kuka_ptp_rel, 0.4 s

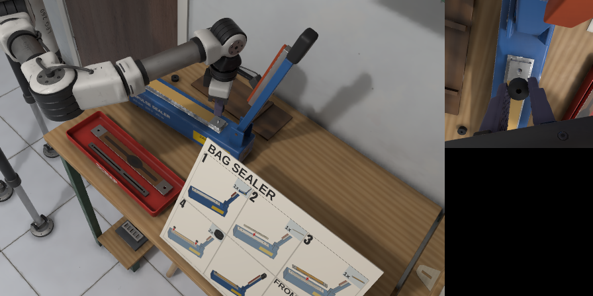R joints 27 97 -84 90 -83 96 -138, 763 175 958, 0 1 -100, 38 -93 -1, 24. Torso joints 611. Base. Camera 1092 -437 1725, -26 53 -81, 83 55 9

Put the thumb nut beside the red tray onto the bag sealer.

PTP_REL {A1 -0.18, A2 -0.19, A3 -0.31, A4 -0.02, A5 -0.35, A6 -0.29, A7 -0.24}
GRIP(0.0)
